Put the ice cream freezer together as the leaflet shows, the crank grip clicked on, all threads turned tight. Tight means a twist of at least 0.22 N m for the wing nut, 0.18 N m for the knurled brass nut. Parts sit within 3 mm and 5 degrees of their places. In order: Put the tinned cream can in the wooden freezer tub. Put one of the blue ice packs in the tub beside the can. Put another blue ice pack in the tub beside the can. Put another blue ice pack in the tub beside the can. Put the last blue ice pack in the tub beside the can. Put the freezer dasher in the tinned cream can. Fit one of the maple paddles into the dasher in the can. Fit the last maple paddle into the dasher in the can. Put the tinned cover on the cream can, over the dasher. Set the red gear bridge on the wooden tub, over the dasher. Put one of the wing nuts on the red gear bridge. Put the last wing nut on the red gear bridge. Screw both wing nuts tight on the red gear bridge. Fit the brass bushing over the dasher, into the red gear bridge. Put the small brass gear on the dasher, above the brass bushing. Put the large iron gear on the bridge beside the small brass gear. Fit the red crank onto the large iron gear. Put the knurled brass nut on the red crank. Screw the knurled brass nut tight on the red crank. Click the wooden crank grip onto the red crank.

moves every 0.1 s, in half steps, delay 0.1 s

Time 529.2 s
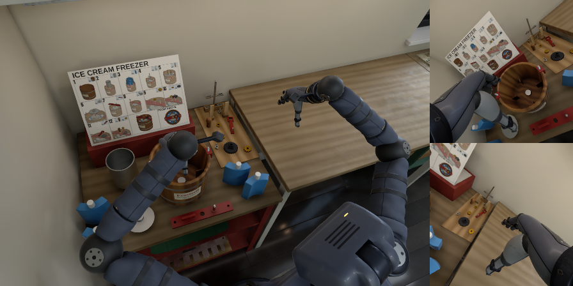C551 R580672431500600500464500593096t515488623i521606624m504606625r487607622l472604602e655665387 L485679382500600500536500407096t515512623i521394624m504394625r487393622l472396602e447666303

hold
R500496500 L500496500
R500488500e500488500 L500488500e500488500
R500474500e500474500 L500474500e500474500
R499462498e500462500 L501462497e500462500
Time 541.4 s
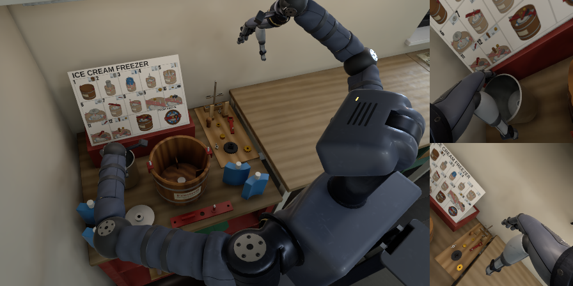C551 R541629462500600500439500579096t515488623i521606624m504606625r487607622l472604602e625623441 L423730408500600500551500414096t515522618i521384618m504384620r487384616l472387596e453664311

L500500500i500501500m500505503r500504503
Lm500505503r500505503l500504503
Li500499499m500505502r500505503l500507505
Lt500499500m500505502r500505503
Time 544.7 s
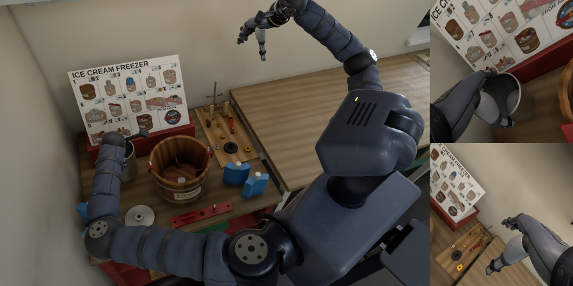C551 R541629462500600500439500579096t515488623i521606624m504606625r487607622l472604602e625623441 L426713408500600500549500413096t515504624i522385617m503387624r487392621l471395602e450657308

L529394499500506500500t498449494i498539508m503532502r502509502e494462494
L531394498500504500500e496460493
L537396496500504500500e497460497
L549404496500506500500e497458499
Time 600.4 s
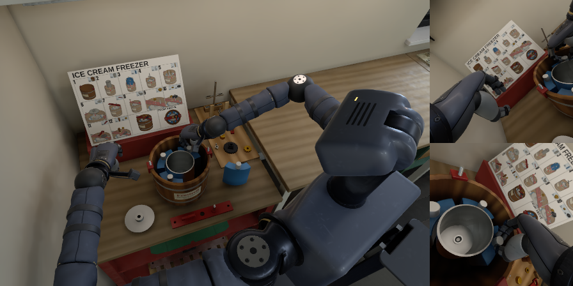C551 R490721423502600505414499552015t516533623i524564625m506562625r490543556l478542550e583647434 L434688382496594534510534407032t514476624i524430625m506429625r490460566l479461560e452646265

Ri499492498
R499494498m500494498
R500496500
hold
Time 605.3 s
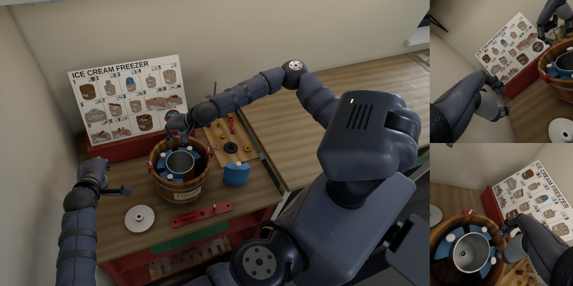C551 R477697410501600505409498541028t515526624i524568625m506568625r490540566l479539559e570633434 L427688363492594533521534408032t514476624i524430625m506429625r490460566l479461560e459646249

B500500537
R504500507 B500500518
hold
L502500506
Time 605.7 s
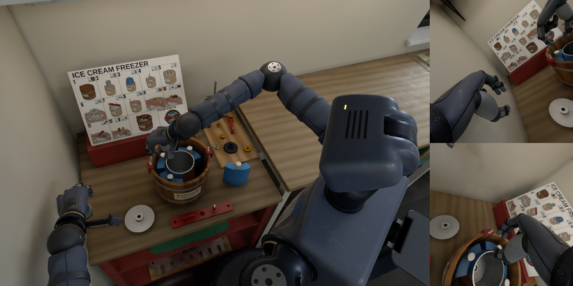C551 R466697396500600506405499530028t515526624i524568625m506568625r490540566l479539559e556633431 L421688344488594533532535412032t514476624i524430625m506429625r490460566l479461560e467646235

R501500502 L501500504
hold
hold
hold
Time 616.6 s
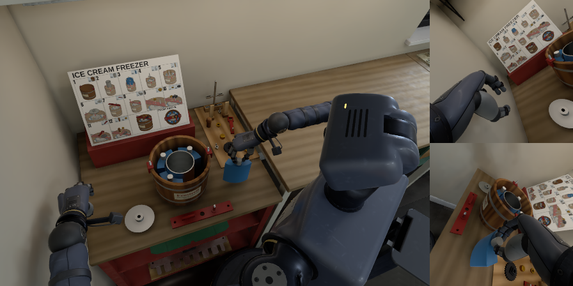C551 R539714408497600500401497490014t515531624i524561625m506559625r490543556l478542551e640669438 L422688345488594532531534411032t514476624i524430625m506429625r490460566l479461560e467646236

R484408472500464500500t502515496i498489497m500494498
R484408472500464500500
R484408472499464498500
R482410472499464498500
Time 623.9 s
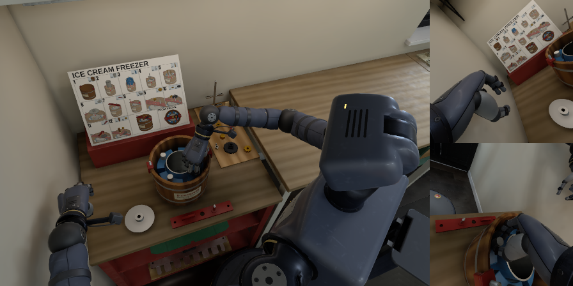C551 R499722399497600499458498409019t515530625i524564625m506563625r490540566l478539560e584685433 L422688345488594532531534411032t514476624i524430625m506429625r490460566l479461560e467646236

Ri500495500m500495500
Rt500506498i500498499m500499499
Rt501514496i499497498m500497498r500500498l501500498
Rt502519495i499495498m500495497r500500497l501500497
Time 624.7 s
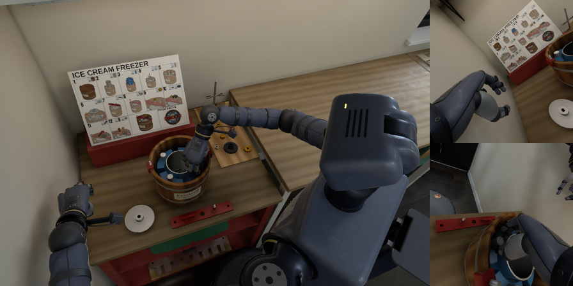C551 R499722399497600499458498409014t515532624i524562625m505560625r490540562l479539556e584685433 L422688345488594532531534411032t514476624i524430625m506429625r490460566l479461560e467646236

Rr500500497l500500498
hold
Rr500501497l500501498
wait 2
Rr499501498l500501498
hold
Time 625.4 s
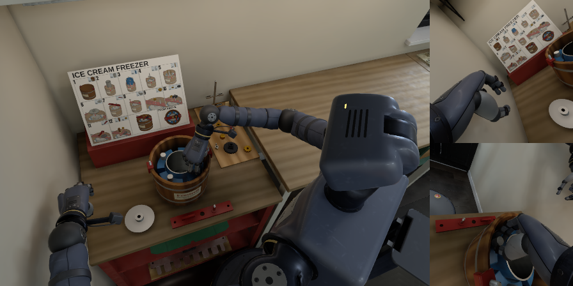C551 R499722399497600499458498409014t515532624i524562625m505560625r490541556l478541551e584685433 L422688345488594532531534411032t514476624i524430625m506429625r490460566l479461560e467646236

hold
Rr500502499l500501499
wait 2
R500496500500496500500
R500492500500494500500
hold
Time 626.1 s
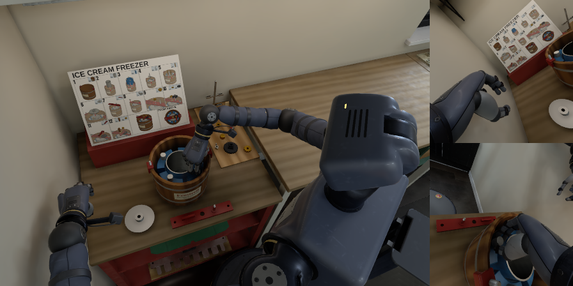C551 R499721399497600499460498408014t515532624i524562625m505560625r490543556l478542551e584685433 L422688345488594532531534411032t514476624i524430625m506429625r490460566l479461560e467646236

R500494500500498500500
hold
hold
R500500500
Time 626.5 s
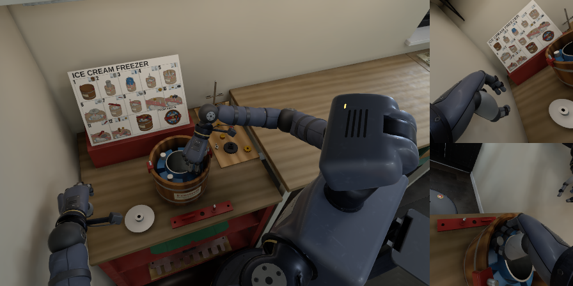C551 R499721399497600499461498408014t515532624i524562625m505560625r490543556l478542551e583685433 L422688345488594532531534411032t514476624i524430625m506429625r490460566l479461560e467646235

R500502500
R500504500
R502504499
R502504499
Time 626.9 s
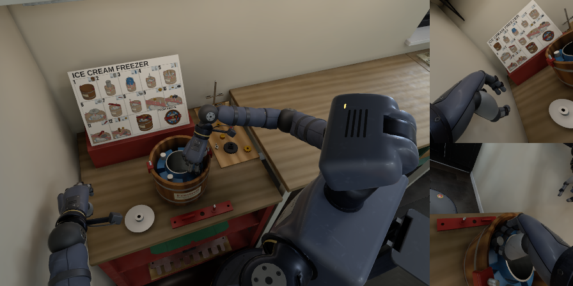C551 R499722399497600499461498408014t515532624i524562625m505560625r490543556l478542551e583685433 L422688345488594532531534411032t514476624i524430625m506429625r490460566l479461560e467646236

Rt501511497i499493498m501496498
Rt501512496
Rt501514496i498492498m500495498
Rt501512497i499494498m500496499
Rt500504499i500498499m500499499
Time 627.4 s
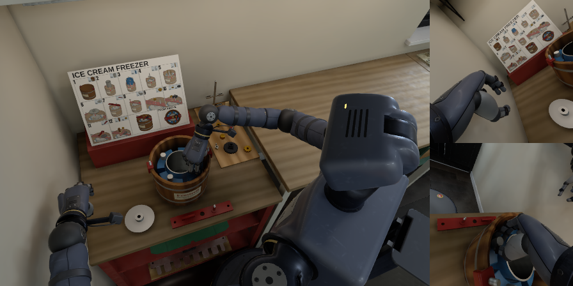C551 R499722399497600499461498408014t515531624i524561625m506560625r490543556l478542551e584685433 L422688345488594532531534411032t514476624i524430625m506429625r490460566l479461560e467646236

Rt500499500i500501500m500501500
Rt500498500i500503500m500503500
Rt500498500i500504500m500504500
R499500498t500497499i500505500m500505500
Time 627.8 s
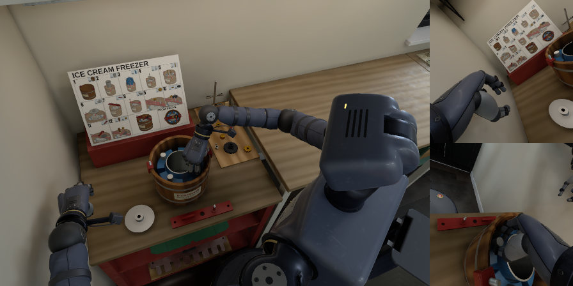C551 R499722399497600499461498408019t515528625i524563625m506562625r490543556l478542551e584685433 L422688345488594532531534411032t514476624i524430625m506429625r490460566l479461560e467646236

Rt500496499i500504500m500505500r500498504l500498504
Ri500503500l500499503
Rt500499500m500503500r500498507l501498506
hold
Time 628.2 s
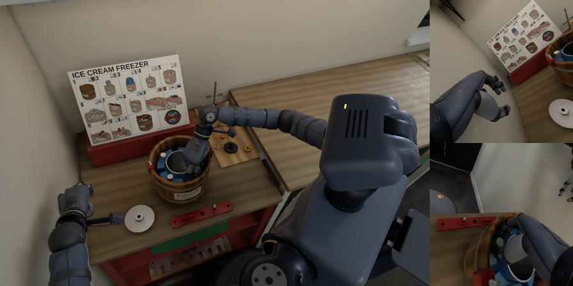C551 R499722399497600499461498408029t515524624i524568625m506567625r490541560l478540554e583685433 L422688345488594532531534411032t514476624i524430625m506429625r490460566l479461560e467646236

Rr500500504l500500503
Rr500500502l500500502
Rr500500502l500500502
Rr500500502
R500496500
R500476500
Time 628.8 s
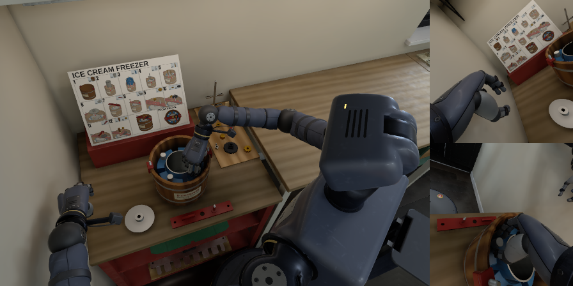C551 R499722399497600499461498408029t515525624i524568625m506568625r490540565l478540559e583685433 L422688345488594532531534411032t514476624i524430625m506429625r490460566l479461560e467646236

R502454499
R502438499
R500434500
R500438500
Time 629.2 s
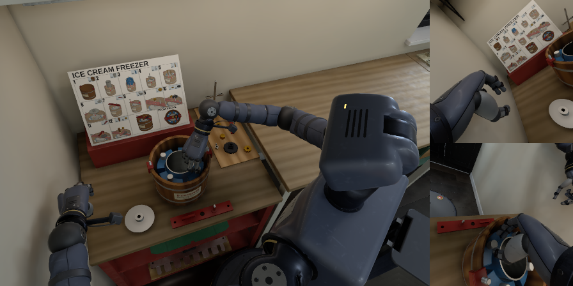C551 R499712399497600499461498408029t515525624i524568625m506568625r490541566l478540559e582681435 L422688345488594532531534411032t514476624i524430625m506429625r490460566l479461560e467646236

R500450500
R500470500
hold
hold
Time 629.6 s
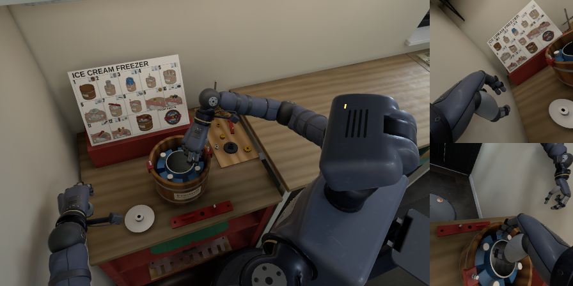C551 R499703399497600499461498408029t515525624i524568625m506568625r490541566l478540559e580678436 L422688345488594532531534411032t514476624i524430625m506429625r490460566l479461560e467646236

hold
R500520500
R501538502500502500500
R503550501500504500500
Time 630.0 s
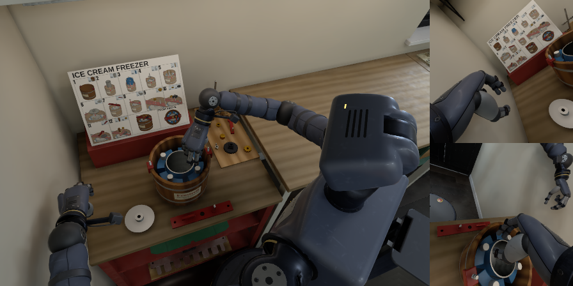C551 R499706399497600499461498408029t515525624i524568625m506568625r490541566l478540559e581680436 L422688345488594532531534411032t514476624i524430625m506429625r490460566l479461560e467646236

R503554503501504502500e518518496
R501550502e516514497
R501542502498502501500
R500536500
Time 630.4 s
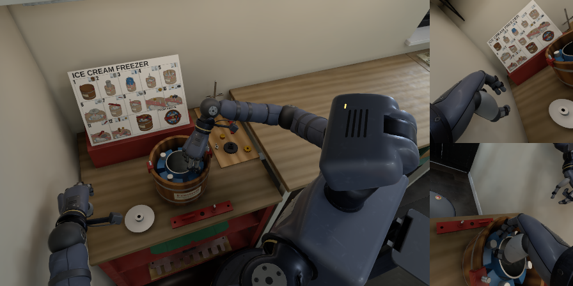C551 R499715400496600499459498409029t515525624i524568625m506568625r490541566l478540559e584682435 L422688345488594532531534411032t514476624i524430625m506429625r490460566l479461560e467646236

R500532500
R500518500
hold
hold
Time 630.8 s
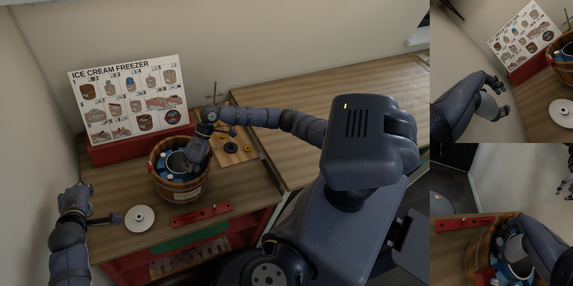C551 R499722399497600498458497409029t515525624i524568625m506568625r490541566l478540559e585685434 L422688345488594532531534411032t514476624i524430625m506429625r490460566l479461560e467646236

Rt500504500i500497500m500497500
R500500500i500496500
Rt500504500i500496500m500496500
Rt500504500i500496500m500496500
Rt500504500i500496500
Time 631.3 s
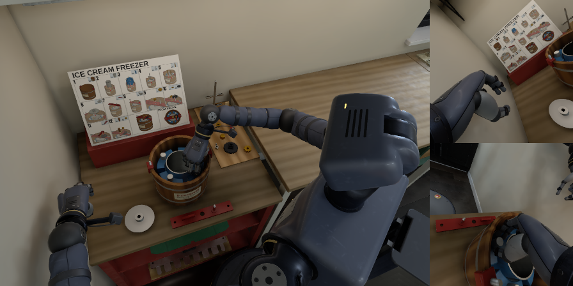C551 R499722400497600498458497409021t515528624i524564625m506565625r490541566l478540559e585685434 L422688345488594532531534411032t514476624i524430625m506429625r490460566l479461560e467646236

Rt500499500i500496500m500496500
Ri500495500m500496501
Ri499500500m500496501
Rm500495500
Rt500502500i499498500m500499500
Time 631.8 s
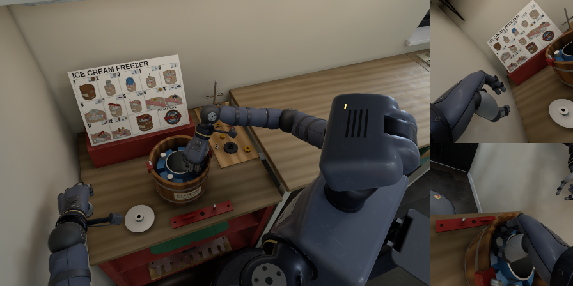C551 R499722399497600498458497409018t515527624i524561626m506560626r490541566l478540559e585685434 L422688345488594532531534411032t514476624i524430625m506429625r490460566l479461560e467646236

Rt501507499i500495499m500497498r500500499
Rt501510498i500494499m500496498r500500497l501500497
Rt501511497i499494498m500495497
Rt501511497i499494498r500500497
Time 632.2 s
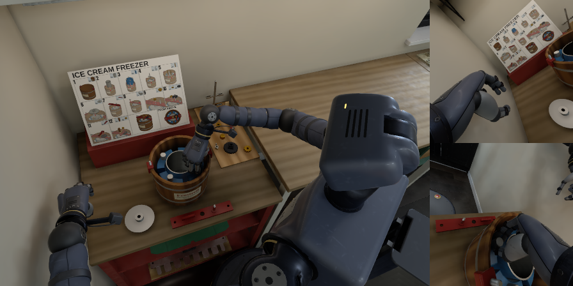C551 R499722399497600498458497409015t515529624i524560626m506559625r490541564l479540558e585685434 L422688345488594532531534411032t514476624i524430625m506429625r490460566l479461560e467646236

Rm500495498r500500497l501500498
Rl500500498
Rr500500497l500500498
Ri498494498l500500498
Rr500501497l500501498
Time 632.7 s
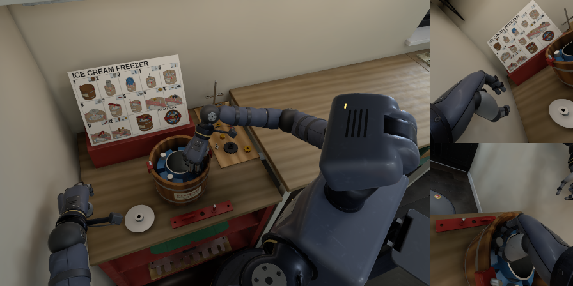C551 R499722399497600498458497409015t515530624i524560626m507559625r490540560l479540554e585685434 L422688345488594532531534411032t514476624i524430625m506429625r490460566l479461560e467646236

hold
hold
Rr500501498l500501498
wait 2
R500496500r499501499
R499492498
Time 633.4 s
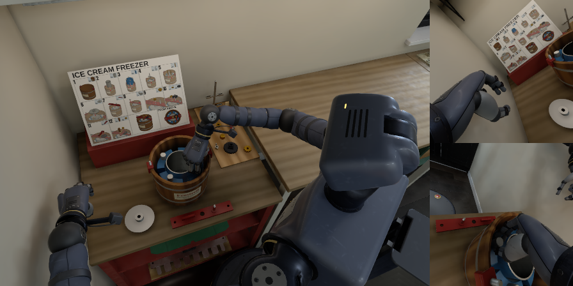C551 R499722399497600498458497409015t514530624i524560626m507559625r490542556l478541551e585685434 L422688345488594532531534411032t514476624i524430625m506429625r490460566l479461560e467646236

R499492496500498500500
R499492492500496500500t502512497i499493498r500501500
R499496492500496500500t502514496i499492497m499494497
Rt502515496i499491497m499493497
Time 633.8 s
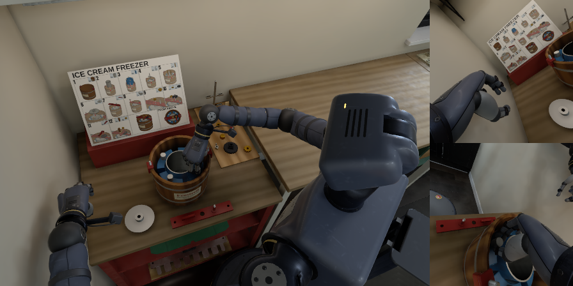C551 R499721398497600498460497408015t515530624i524560626m506559625r490543556l478542551e584685434 L422688345488594532531534411032t514476624i524430625m506429625r490460566l479461560e467646236

R500494500
hold
R502498499i498491497
R502504499
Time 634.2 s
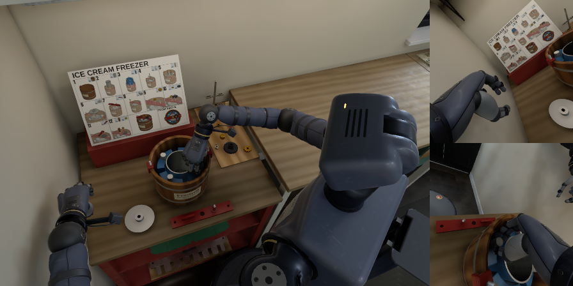C551 R499721398497600498460497408014t515530624i524559626m506558625r490543556l478542551e583685433 L422688345488594532531534411032t514476624i524430625m506429625r490460566l479461560e467646236

R502506499
R500506500
hold
Rm500496498
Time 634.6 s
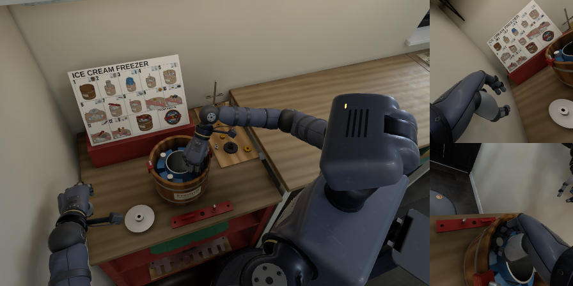C551 R499722398497600498460497408014t515530624i524559626m506557625r490543556l478542551e584685433 L422688345488594532531534411032t514476624i524430625m506429625r490460566l479461560e467646236

hold
hold
R499506498t501508498i499495498m500498499
Rt500499500i500499500m500499500
Rt500498500i500502500m500501500
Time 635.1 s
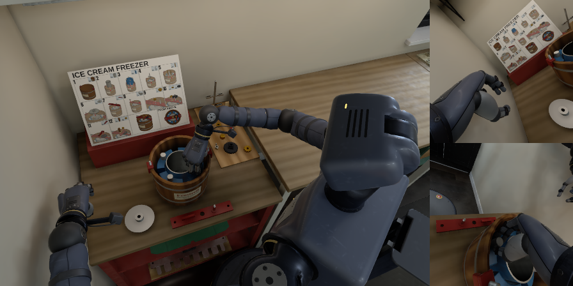C551 R499722398497600498460497408015t515528624i524559625m506557625r490543556l478542551e584685433 L422688345488594532531534411032t514476624i524430625m506429625r490460566l479461560e467646236

Rt500498500i500503500m500503500
Rt500498500i500505500m500505500
Rt500496499i500508500m500509500r500499502l500499501
Rm500508500r500497503l501498505
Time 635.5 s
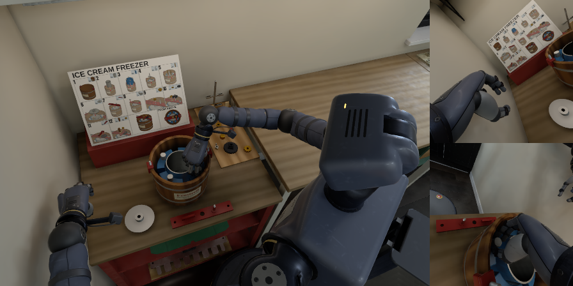C551 R499722398497600498460497408023t515524625i524563625m506561625r490543556l478541551e584685433 L422688345488594532531534411032t514476624i524430625m506429625r490460566l479461560e467646236

Rr500499505l500499504
Rr500499503l500499503
Rt500501501i499500500r500501504l501499504
Rr500500504l501499504
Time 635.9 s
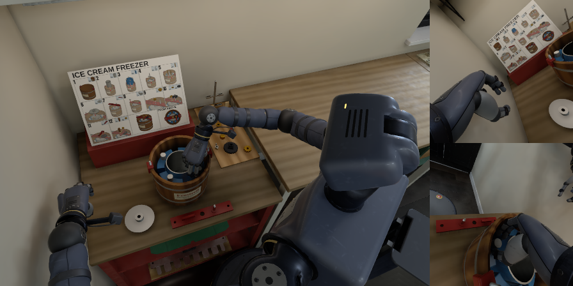C551 R499722398497600498461497408032t515522624i524569625m506568625r490541561l478540555e584685433 L422688345488594532531534411032t514476624i524430625m506429625r490460566l479461560e467646236

Rl501500504
Rr500500502l500500502
Rt501502500
R500486500r500499501
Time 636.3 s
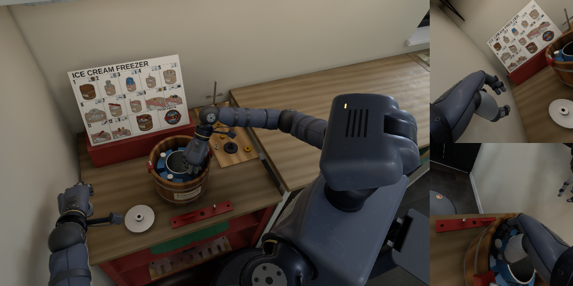C551 R499722398497600498461497408031t514522625i523569625m506568625r490541565l479539559e584685433 L422688345488594532531534411032t514476624i524430625m506429625r490460566l479461560e467646236

R502464499t501502499
R502444499r500499501
R500434500t500502499
R500434500t500502500
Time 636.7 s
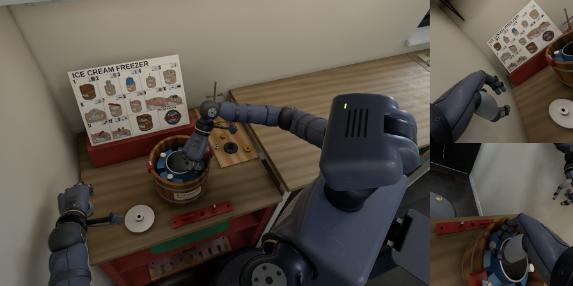C551 R499712398497600498460497408029t515524624i523569625m506568625r490540566l478539560e582682435 L422688345488594532531534411032t514476624i524430625m506429625r490460566l479461560e467646236

R500442500
R501460502
R500482500
hold
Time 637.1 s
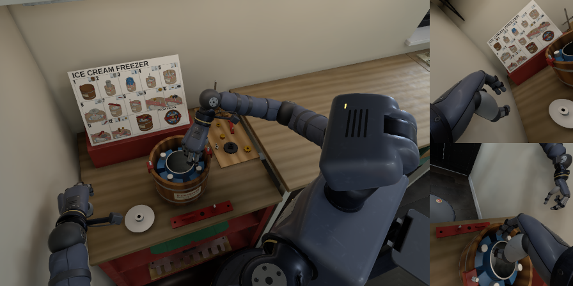C551 R499703398497600498460497408028t515526624i523569625m506568625r490540566l478539560e581678436 L422688345488594532531534411032t514476624i524430625m506429625r490460566l479461560e467646236

hold
hold
R503518503
R506538504502502499500
R508552506502504499500
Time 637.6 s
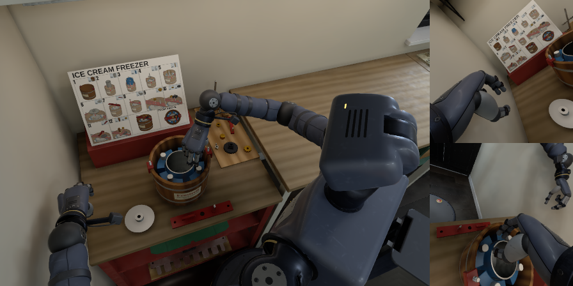C551 R499706399497600499460497408028t515526624i523569625m506568625r490540566l478539560e581679436 L422688345488594532531534411032t514476624i524430625m506429625r490460566l479461560e467646236

R506554506501504502500
R506550504
R503542501
R500536500
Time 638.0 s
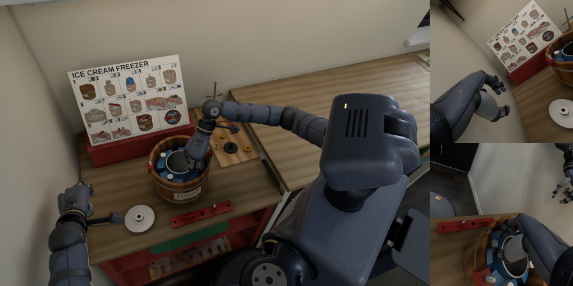C551 R501717400497600499458498409028t515526624i523569625m506568625r490540566l478539560e585683435 L422688345488594532531534411032t514476624i524430625m506429625r490460566l479461560e467646236

R500530500
R500518500
hold
hold
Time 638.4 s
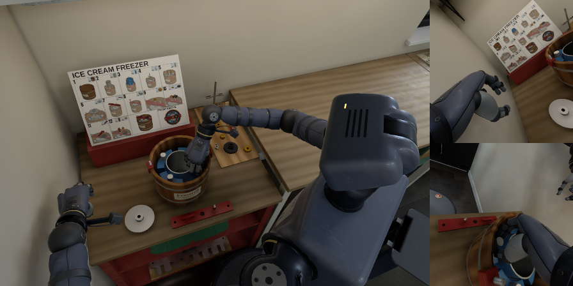C551 R500722400496600499458498409028t515526624i523569625m506568625r490540566l478539560e586686434 L422688345488594532531534411032t514476624i524430625m506429625r490460566l479461560e467646236

Rt500503500i500496500m501497500
R500500500t500504500i500495500m501496500
Ri500495500
Rt499504500i500495500m500496500
Rt499499500i500495500m500496501
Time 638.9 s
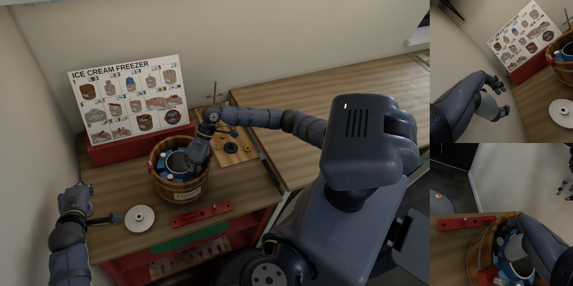C551 R500722400496600499458498409020t516529624i523563626m507564625r490540566l478539560e586686434 L422688345488594532531534411032t514476624i524430625m506429625r490460566l479461560e467646236

Ri500494500m500496501
Ri500499500m500495500
Rm500494499
Rt500503500i500496499m500498499
Rt501508498i499493498m499497498r500500499l500501499
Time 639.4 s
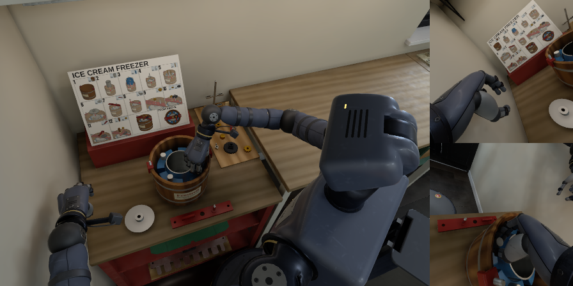C551 R500722399496600499458498409018t515527624i524561626m507559626r490540566l478539560e586686434 L422688345488594532531534411032t514476624i524430625m506429625r490460566l479461560e467646236

Rt501512497i499492498m499495497r500500497l501500497
Rl501501497
Rr500500497
Rr500500497l501500498
Ri498492497l500500498
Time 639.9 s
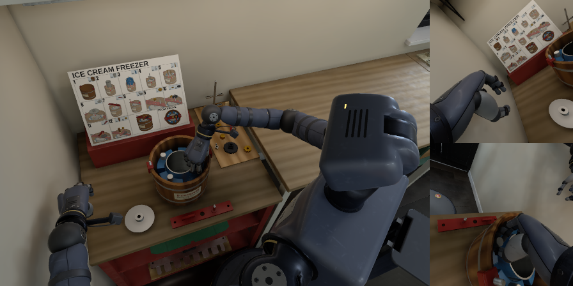C551 R500722399496600499458498409015t515530624i524560626m506559625r490540562l479540556e586686434 L422688345488594532531534411032t514476624i524430625m506429625r490460566l479461560e467646236

Rr500500497l500500498
hold
Rr500501497l500501498
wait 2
Rt502511497r499501498l500501498
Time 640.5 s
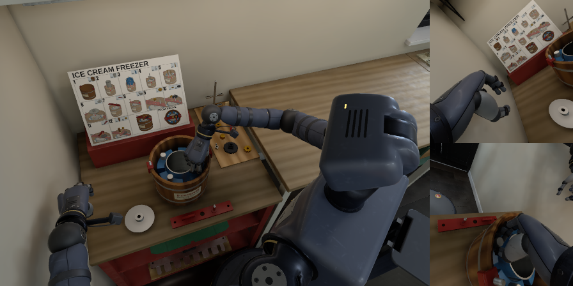C551 R500722399496600499458498409015t514529624i524559626m506558625r490541558l479541553e586686434 L422688345488594532531534411032t514476624i524430625m506429625r490460566l479461560e467646236

Rt502512497i499491497m500495498
Rt502514496i498490497m500494498r500501499
Rt502515496r500502499
hold
hold
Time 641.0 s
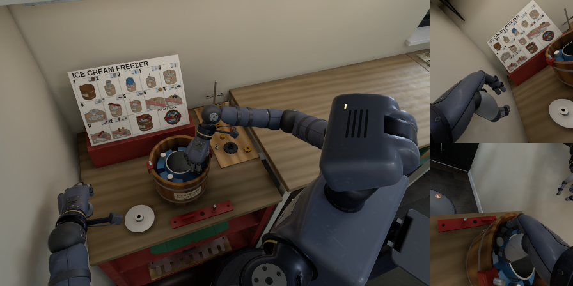C551 R500722399496600499458498409014t515530624i524559626m506558625r490543556l478542551e586686434 L422688345488594532531534411032t514476624i524430625m506429625r490460566l479461560e467646236

R500496500
R500492500
R497492497t502512497m500495498
R493494492500502500500t502514496
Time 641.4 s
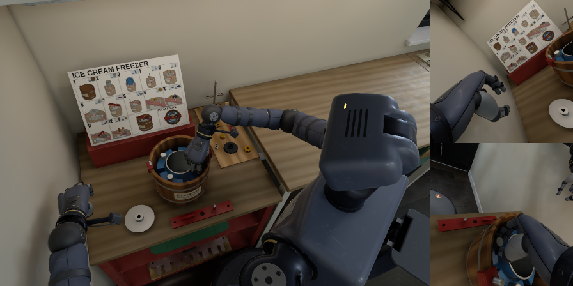C551 R500721399497600499458498409014t515530624i524559626m506558625r490543556l478542551e586686434 L422688345488594532531534411032t514476624i524430625m506429625r490460566l479461560e467646236

R492496490m500494497
R492496490
R494494496i498490496
hold
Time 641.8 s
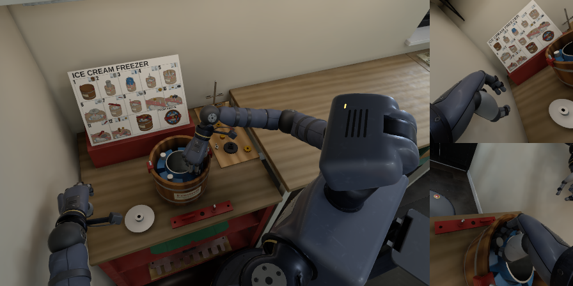C551 R499721398497600499458498409014t515529624i524559626m507558625r490543556l478542551e584686433 L422688345488594532531534411032t514476624i524430625m506429625r490460566l479461560e467646236

hold
hold
R501500497
R501504497
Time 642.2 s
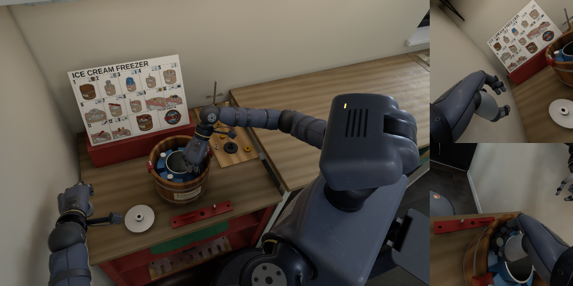C551 R499721398497600499458498410014t515529624i524559626m507558625r490543556l478542551e584686433 L422688345488594532531534411032t514476624i524430625m506429625r490460566l479461560e467646236

R502506499
R500504500
Rt502515495m499495498
hold
